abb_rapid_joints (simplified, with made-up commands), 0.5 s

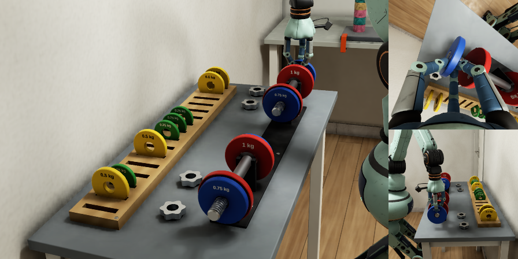R joints 53 25 101 10 48 -149, 286 -394 116, 0 0 -100, 0 100 0, 6, tips 0 -19 146, 4 5 146, -5 5 145. Torso joints 245. Base. Camera 0 1163 635, 35 -84 -42, -93 -36 -6
MoveAbsJ [52.8,25.0,101.4,9.7,48.2,-148.6], v10, fine, tool0;
g_MoveTo 5.7;
Set_thumb [0.0,-19.0,146.1];
Set_index [4.4,4.7,145.6];
Set_middle [-5.3,4.7,144.9];
Set_torso [244.6];
Set_base [0.0,0.0,0.0];

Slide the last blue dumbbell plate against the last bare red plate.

MoveAbsJ [50.9,22.2,105.4,9.6,46.7,-146.9], v50, fine, tool0;
g_MoveTo 29.0;
Set_thumb [0.0,9.5,129.4];
Set_index [-25.9,-15.4,115.1];
Set_middle [24.3,-14.3,116.6];
Set_base [0.1,0.0,0.0];
